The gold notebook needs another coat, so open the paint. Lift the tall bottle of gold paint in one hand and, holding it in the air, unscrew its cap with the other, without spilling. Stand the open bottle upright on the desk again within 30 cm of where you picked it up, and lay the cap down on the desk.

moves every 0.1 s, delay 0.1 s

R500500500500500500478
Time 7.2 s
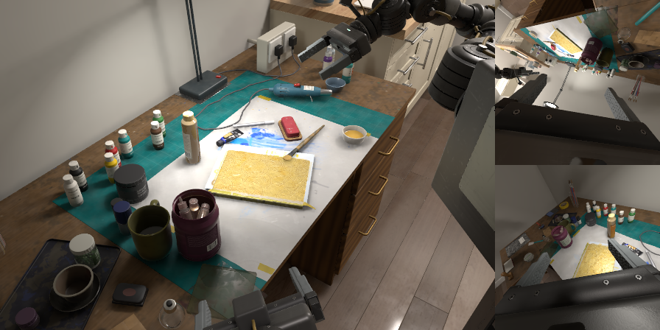C539 R534613476417545469470511595110e651603502 L498615327489550586406522475110e550605232

R493505502500501499500
R482512504501503498500
R468520508502505496500
R459526510503507495500
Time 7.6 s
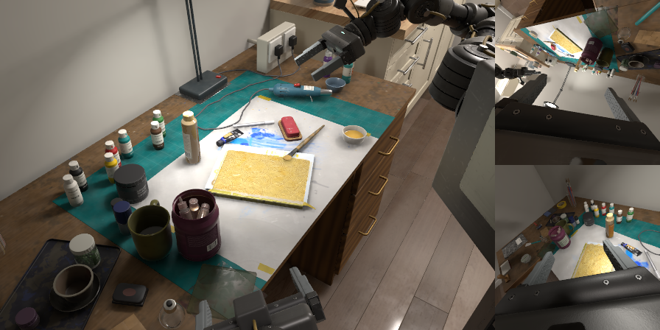C539 R527617477417548472474510596088e644602507 L498615327489550586406522475110e550605232

R453530512503509494500
R451531512503510494500
R451532512504509494500
R451532512504509494500
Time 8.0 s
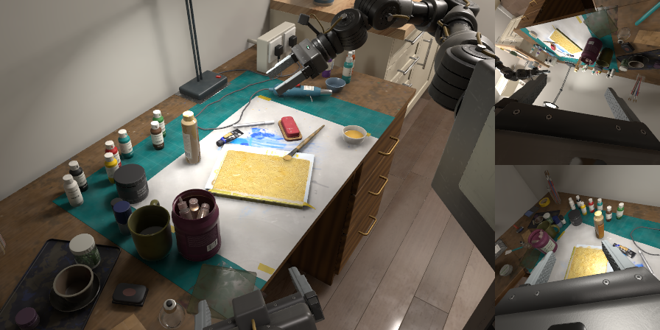C539 R508630482419556484486508599088e622598516 L498615327489550586406522475110e550605232

R450532513504510494500e438494512
R450532513503510494500
R451531513503510494500
R454529512504509495500
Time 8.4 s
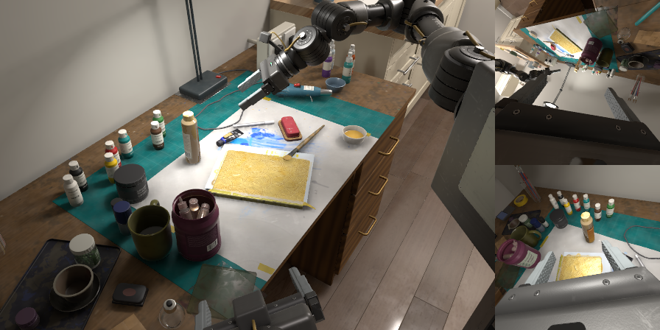C539 R488643487423563497500504600088e597595519 L498615327489550586406522475110e550606232

R460526510504508496500
R468521508503507497500
R480513505501505498500
hold
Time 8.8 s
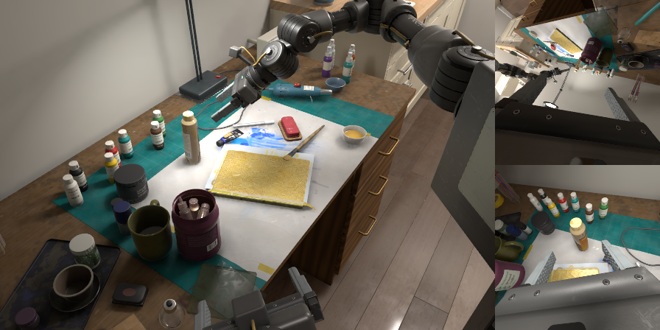C539 R474652491426567506509500600088e580595517 L498615327489550586406522475110e550606232

R499500501
hold
hold
R493507501501500502486
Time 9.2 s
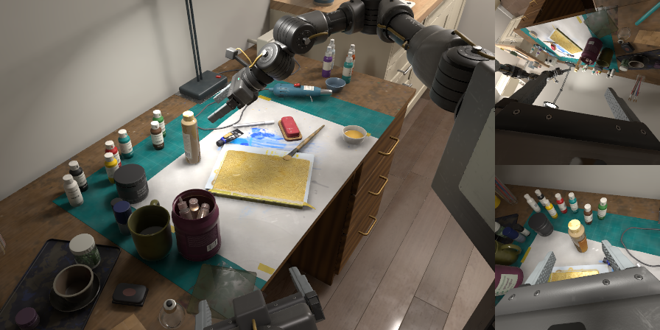C539 R474652491426567507510500600088e579595517 L498615327489550586406522475110e550606232

R486515502501500505500
R479524503501500509500
R474529504501500512500
R473534504501500513500
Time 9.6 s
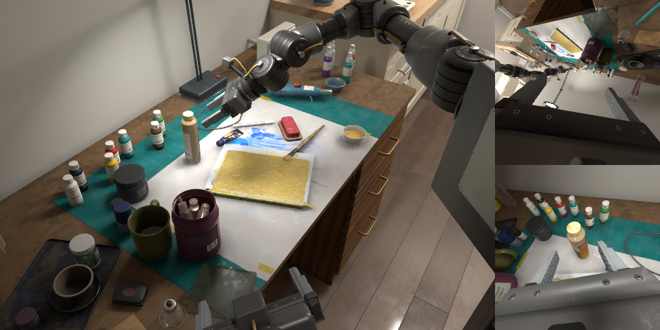C539 R466660492419559508510500600074e574596516 L498615327489550586406522475110e550606232

R473536504501500514500e468513490
R475536503501500514500
R477531503502500513500
R483525501501500510500
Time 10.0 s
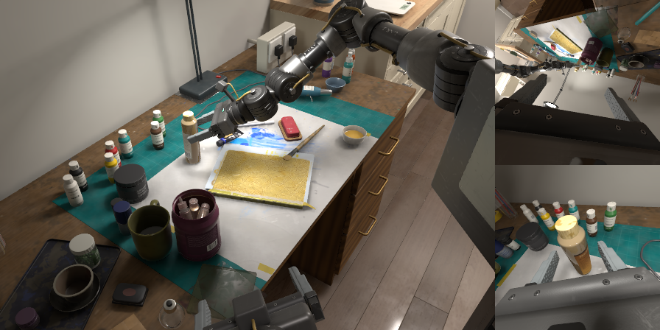C539 R456675493410544509510500600074e562603511 L498615327489550586406522475110e550605232

R488517500501500507500
R494509500
R498503500500500502500
hold
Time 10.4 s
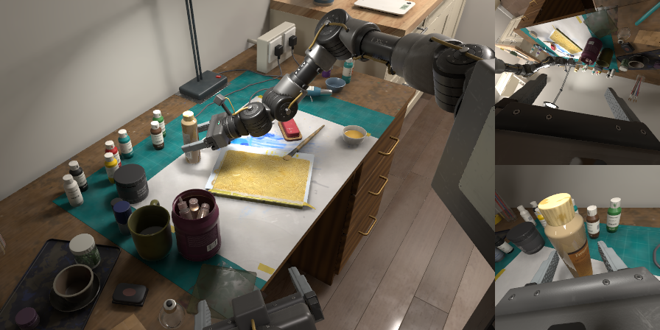C539 R452679494408538509509500600074e557607508 L498615327489550586406522475110e550605232

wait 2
R500500499500500500460
R500500499500500500460
R500500499500500500460
R500500499500500500462
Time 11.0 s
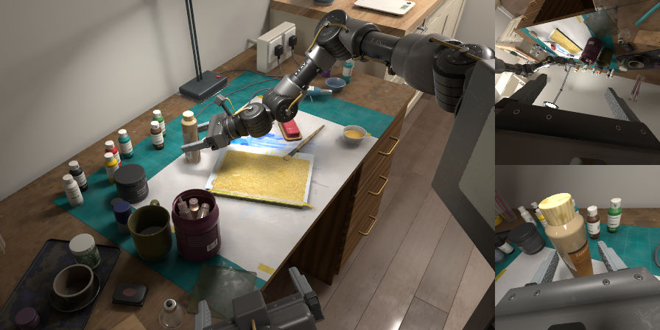C539 R452679493408537509509500600064e556608508 L498615327489550586406522475110e550605232

hold
hold
hold
R501498500
R501490500
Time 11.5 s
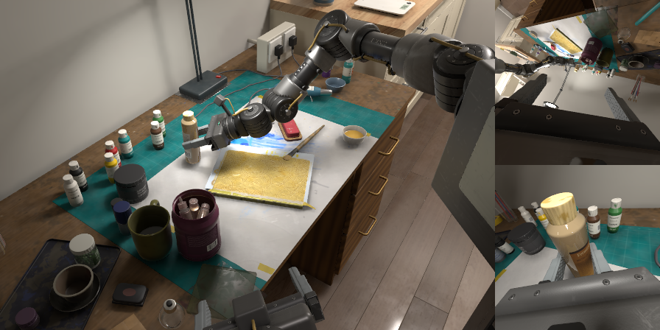C539 R452679493408537509509500600043e556608508 L498615327489550586406522475110e550605232

R500481500
R500471500
R500466500
R500468500
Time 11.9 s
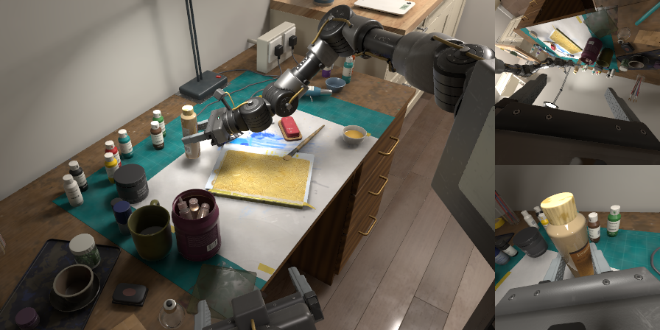C539 R452671493408537509510500600043e561603511 L498615327489550586406522475110e550605232

R500476500
R500487500
hold
hold
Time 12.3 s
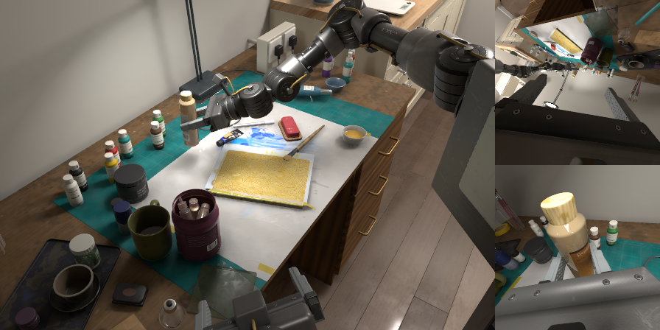C539 R452663493408537509509500600043e564601512 L498615327489550586406522475110e550605232

hold
R507499490501496500500 L503500506497503505460
R514499478502492500500 L506500513493505511460
R522499466503487501500 L509500520489508517460
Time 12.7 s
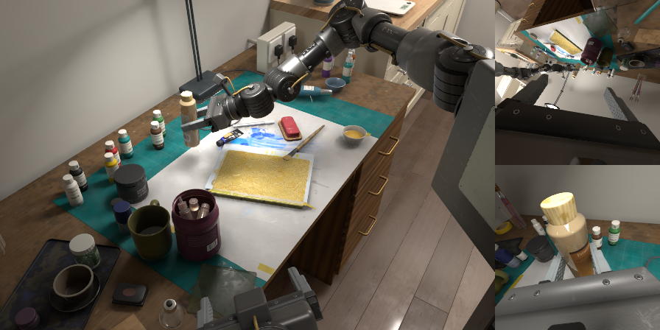C539 R455663489407537505504499600043e566601513 L499615329489553584404515478091e549604233

R528500458504484501500 L511500524486511520463
R531499453504482501500 L512501527484514521500
R531499450504480500500 L512502528483515521500
R530499448504480501500 L512502529483515521500e483464524
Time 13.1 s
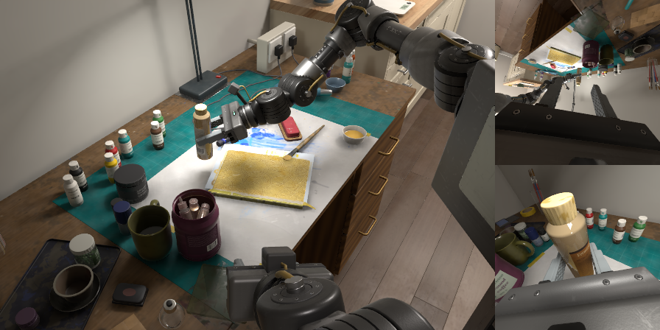C539 R467663471409537484480493598043e571600515 L503615340486566574402483496054e542595241

R531500448505480501500 L512503529483516520500e484461527
R531499447505479501500 L512503529483518519500e485458532
R531499447505478500500 L512504530482519518500e486457536
R530500447504478500500 L512505530482519517500
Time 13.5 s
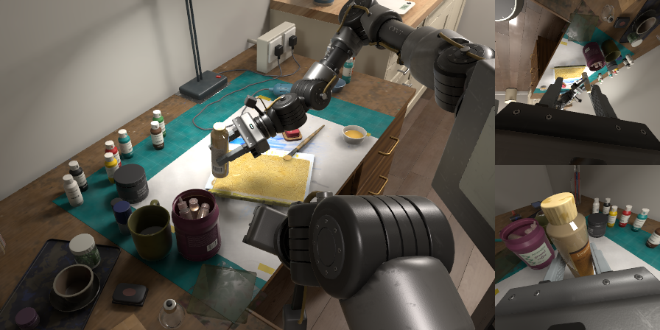C539 R479663450416538462454486588043e572600515 L508617352482578560412460526054e536579254

R529500447504478500500 L512506531482520516500e489461547
R529500447505478501500 L511508531482521515500e493460549
R528500446505478501500e485501496 L511509531482521514500
R528500446505478501500e479502492 L511512531482522513500
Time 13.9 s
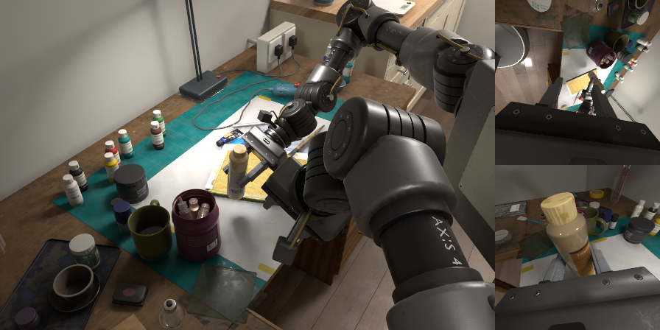C539 R491663428431541441430481569043e569601514 L512620365480587544435454560054e532563274

R527500446505478500500e475501491 L510514531482523512500e502469558
R527501445505477500500 L508517531482524511500e505472559
R525500447505477501500 L506518529483523510500
R524500448505478501500 L505521527485523508500
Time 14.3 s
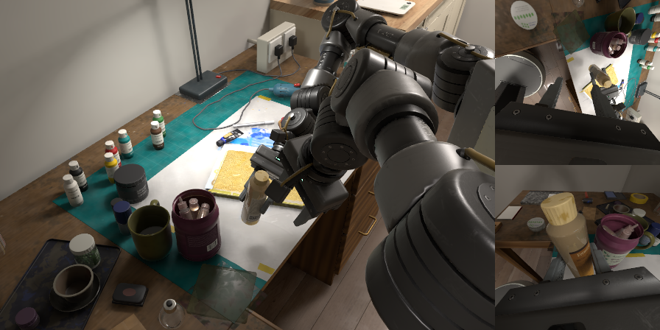C539 R501663406452545425413476542043e557602509 L516627378478593529466465587054e533554297

R522500451505479500500 L503522523488522507500
R518500460504483500500 L502520518491519505500
R513500470503487500500 L501516513493515504500
R508499483502493500500 L501509507496509502500
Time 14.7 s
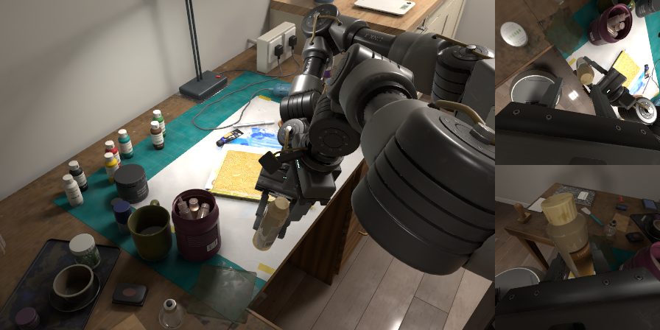C539 R509664389471550418405474518043e544603502 L516635385477595521494477597054e534555312

R503499494 L501503503
hold
hold
hold
L499509503500500500494
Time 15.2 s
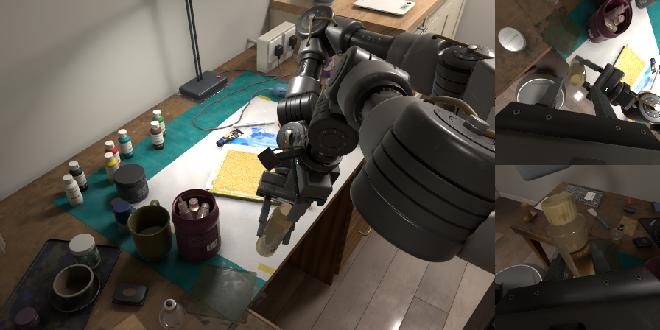C539 R509664388473550418405474516043e543602501 L517636386477595520497478598054e534555313

L497517505
L496520505
L496515504
L499509502
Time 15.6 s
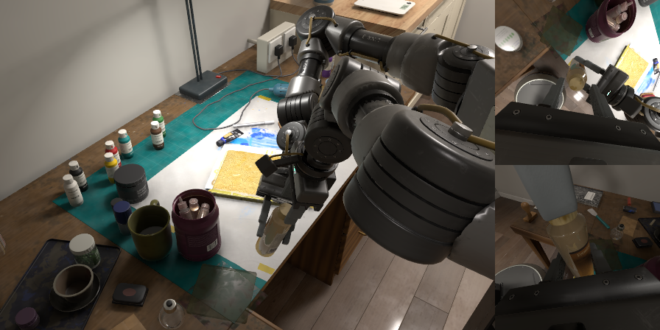C539 R509664388473550418405474516043e543602501 L515642388477595520497479598048e533560315

L500503500
hold
hold
hold
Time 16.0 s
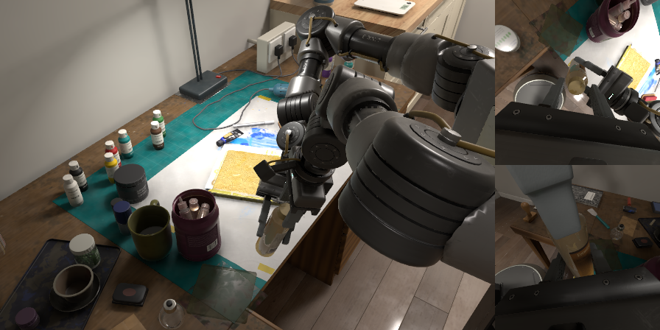C539 R509664388473550418405474516043e543602501 L515644388477595520497478598048e533560316

L500500499500500500470
L500500498
hold
hold
hold
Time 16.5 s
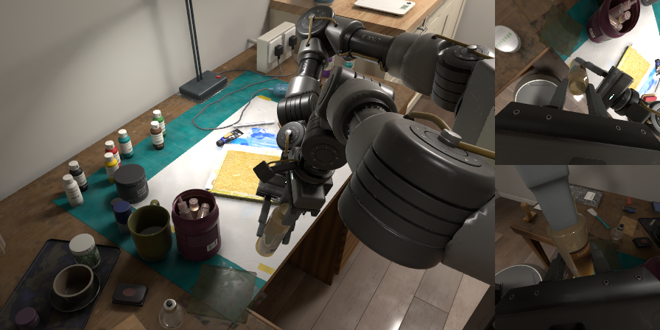C539 R509664388473550418405474516043e543602501 L515644388477595520497478598029e533560315

L500499500500499500500
L500499500502493499500
L500499500504485497500
L500499500506475495500
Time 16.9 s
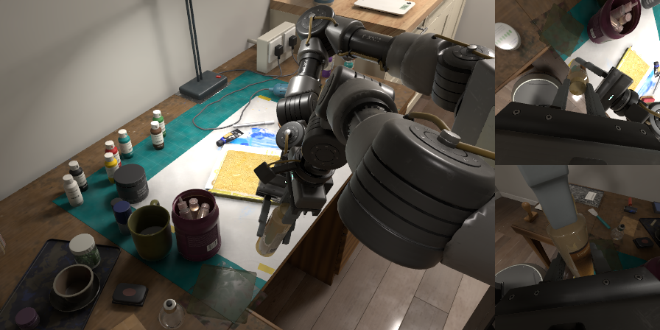C539 R510664388474551418404474514043e543602501 L515644388477595520489477597029e533561315

L500499499508465493500
L500500500511456491500
L500500500513448489500e498504498
L500500499514445488500
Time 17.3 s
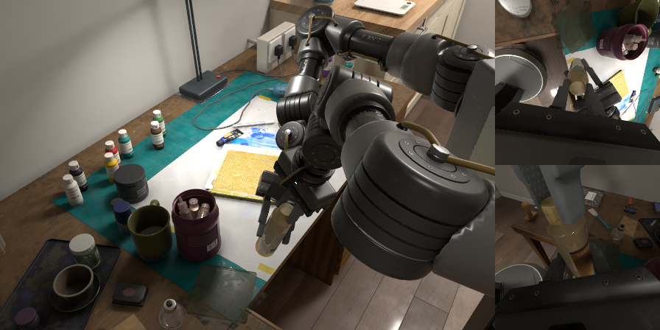C539 R509664388473550418405474515043e543602501 L515644388477595520435469570029e531564315

L500499499513446488500e501497499
L500499499513445488500
L501499499513446489500e501498501
L501500500513445489500e501497500
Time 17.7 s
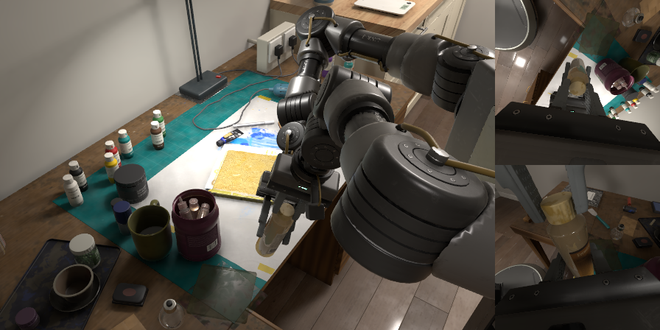C539 R509664388473551418405473515043e543603501 L515643388477595521403477499029e531564314

L501500499513446488500
L501499499513445488500e500500500
L500500499513445488500e501498501
L501500499513446488500e502494501
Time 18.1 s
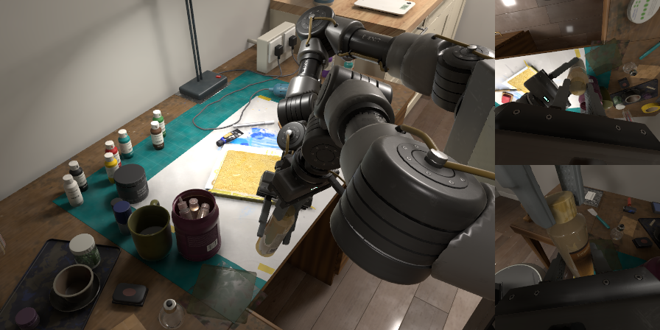C539 R509664388473550418405473515043e543603501 L515643388477595521430499429029e531564314

L501500500513446489500
L501499500513445488500e501498501
L501500500513446488500
L501499500513446488500e501498501
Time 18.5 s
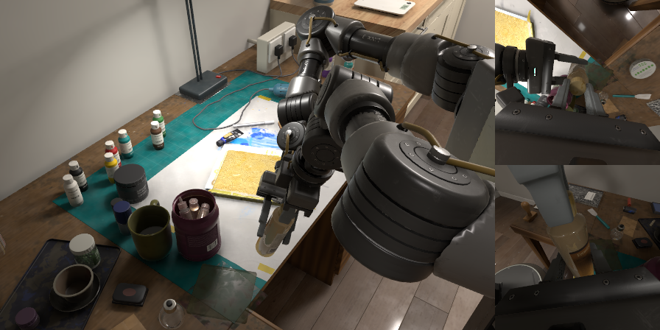C539 R509664388473550418405473515043e543603501 L515643388477595520499521402029e531563314

L501500500513446488500e500500501
L501500500513445488500e501497501
L501500500513445488500e500500500
L501500500513445488500e500501500
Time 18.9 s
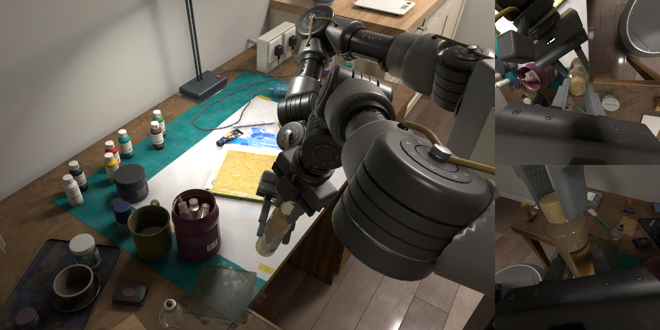C539 R509664388473550418405473515043e543603501 L515643388477595520570531436029e532563314

L501500500513446488500e501498501
L501499500513446488500
L501499500513446488500e500499500
L501500500513445488500
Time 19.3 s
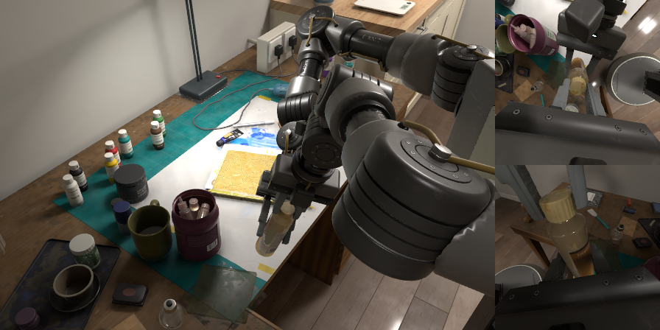C539 R509664388473550418405474516043e543603501 L515643388477595520597522508029e531563314

L500500500513446489500e500500500
L500500500511456491500e501497500
L500499499508467493500
L501497499505480496500
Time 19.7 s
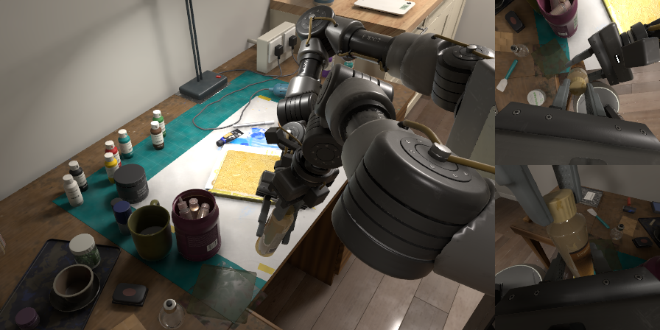C539 R509664388473550418405474516043e543602501 L515643388477595520575504567029e532563315

L501496499
L501496499
hold
hold
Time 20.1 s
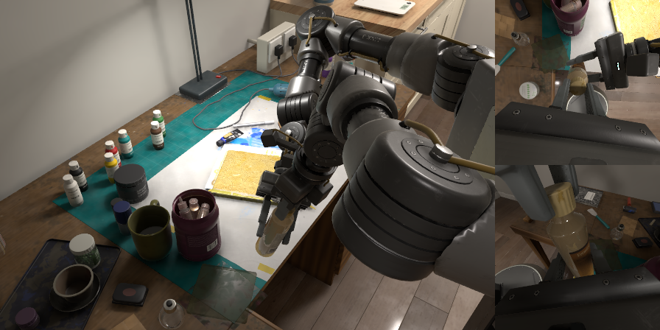C539 R509664388473550418405474516043e543602501 L515642387477595520570502571029e532563314

hold
L502494498
R500499502 L504486497
R496499510499504500500 L505480496
R492499520498509500500 L503479498500501500500
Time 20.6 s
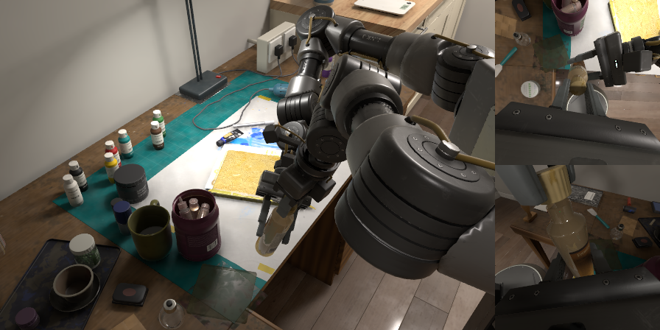C539 R509664389471550418405474517043e544602502 L516637386476595520570502571029e532560313

R487499531497514500500 L497490507501502500500
R483499540496517500500 L490502517502502500500e501503509
R480499547495520500500 L486514521503502500500e499511513
R478499551495521499500 L484519521503502501500
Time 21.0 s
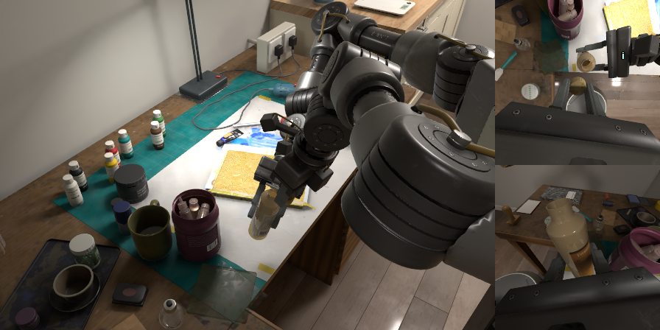C539 R502663404453546424412476540043e557602509 L513637391477595523572500570029e533560316

R476499554495523499500 L485523520503502501500
R475498553495523500500 L486524518503502501500
R474499554495523500500 L488527516503502501500
R473499553495522500500 L489529514502502501500
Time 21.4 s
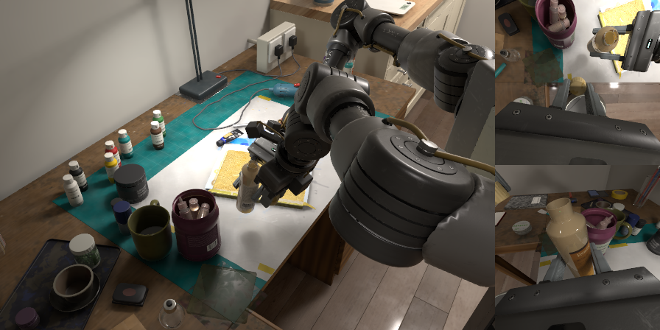C539 R492663427432542440428481567043e569601514 L508647399477594527574498567029e532569321

R472499553495522500500 L491531512501502501500
R472499553495522500500 L493531509501502501500
R472499552495521500500 L495532507
R471499552495521500500 L496533505501501501500
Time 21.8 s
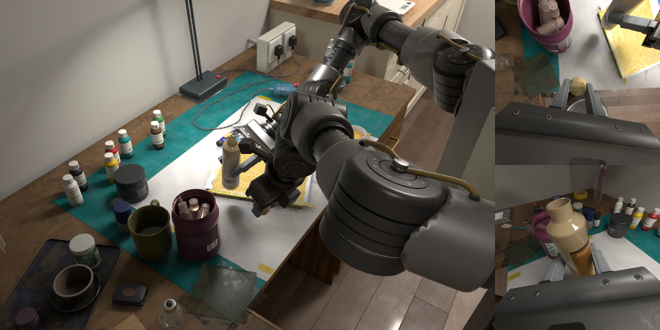C539 R481663448417538460452486587043e573600515 L504659403477593529576498565029e531579325

R469499551495521499500 L497534504500502501500e497536503
R469500549496520499500 L498533503500502501500e496546499
R468500550496519500500 L498534502e499548500
R468499548496519500500 L498533501500501501500e501543499
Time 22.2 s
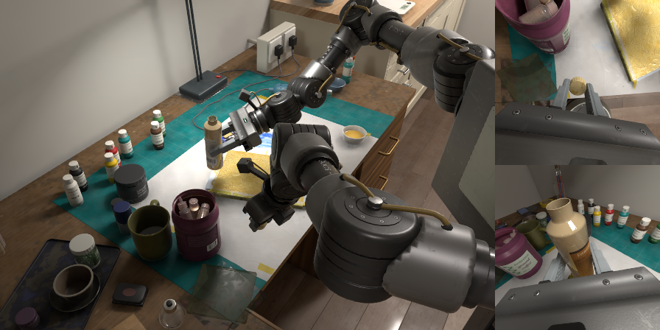C539 R468663469409537482478493597043e572600515 L503673405477593529577499564029e530595326

R467498549496519500500e486499496 L499530501e503541500
R468501547496519499500 L500528501500501501500e505538501
R472510541497516500500 L500525500e505530501
R479525531497513499500 L500523500500501500500e505525501
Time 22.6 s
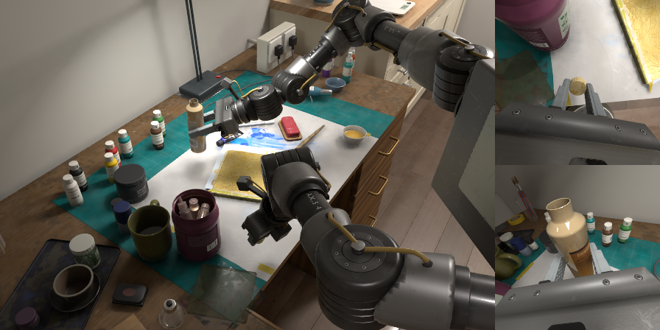C539 R455664488407537503503499600043e565600513 L503685405477593529578500563029e531610326

R489533518499508499500 L499519500500501500500e505522501
R496532507 L500515501e505519501
R501527500 L501511500e504515501
R501518498500500500500 L501507500e503511500
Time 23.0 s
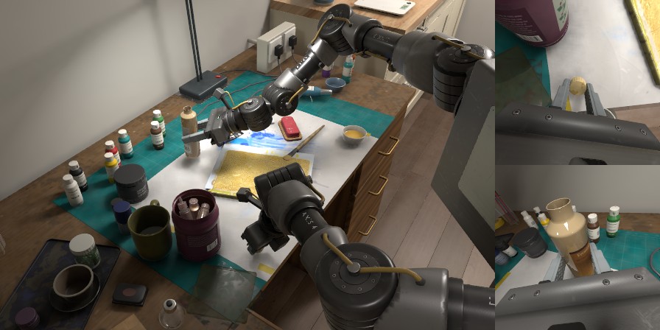C539 R452677494408538509510500600043e557606509 L503692406477593529579500562029e533618327

R501508498 L500503499
hold
L500500500
hold
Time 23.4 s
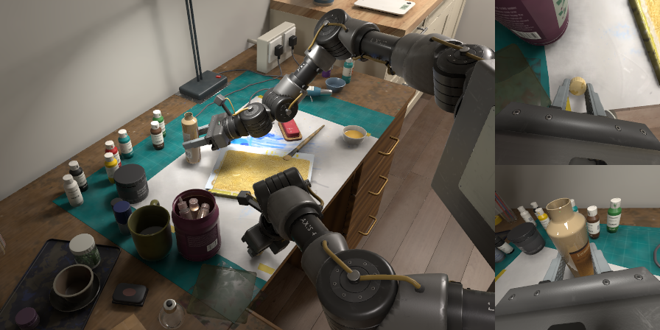C539 R452679493408538509510500600043e556607508 L503693406477593530579500562029e534619327

hold
R500501499
R500503499
R500499500
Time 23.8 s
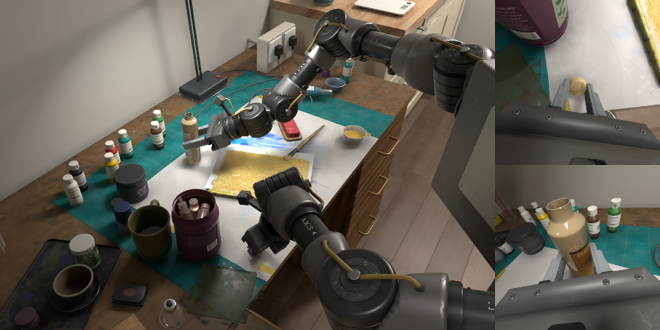C539 R452679493408537509510500600043e556607508 L503693406477593530579500562029e534619327

R500499500
R500499500
hold
hold
